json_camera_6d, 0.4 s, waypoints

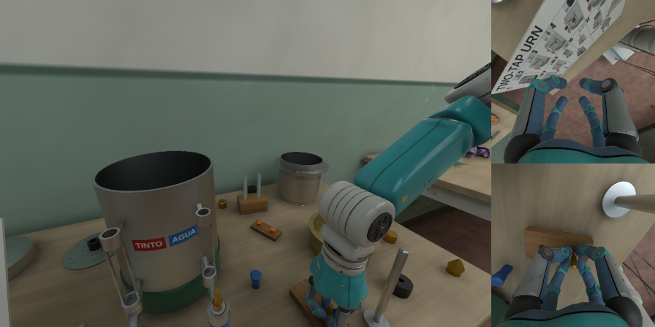R 147 266 328, -1 94 35, -10 35 -93, 8, tips 0 -10 122, 12 0 123, 0 11 123, -9 0 122. L -446 73 -9, 1 94 35, 91 -16 39, 30, tips 0 22 123, 22 0 123, 0 -22 123, -22 0 123. Base. Camera 397, 0 -93 -35
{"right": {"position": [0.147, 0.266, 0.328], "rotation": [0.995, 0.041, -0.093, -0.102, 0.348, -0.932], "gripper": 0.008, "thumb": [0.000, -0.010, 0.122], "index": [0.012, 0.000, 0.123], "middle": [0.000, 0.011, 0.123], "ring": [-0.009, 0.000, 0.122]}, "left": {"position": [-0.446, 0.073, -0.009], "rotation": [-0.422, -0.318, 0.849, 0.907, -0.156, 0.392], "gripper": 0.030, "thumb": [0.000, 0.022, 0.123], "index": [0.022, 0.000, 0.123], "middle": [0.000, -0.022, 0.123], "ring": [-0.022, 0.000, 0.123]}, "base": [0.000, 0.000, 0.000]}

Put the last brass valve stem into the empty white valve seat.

{"right": {"position": [0.146, 0.244, 0.317], "rotation": [0.995, 0.042, -0.093, -0.102, 0.348, -0.932], "gripper": 0.000, "thumb": [0.000, 0.010, 0.108], "index": [-0.018, 0.000, 0.100], "middle": [0.000, -0.020, 0.100], "ring": [0.018, 0.000, 0.101]}, "left": {"position": [-0.446, 0.073, -0.009], "rotation": [-0.422, -0.318, 0.849, 0.907, -0.156, 0.392], "gripper": 0.030, "thumb": [0.000, 0.022, 0.123], "index": [0.022, 0.000, 0.123], "middle": [0.000, -0.022, 0.123], "ring": [-0.022, 0.000, 0.123]}, "base": [0.000, 0.000, 0.000]}
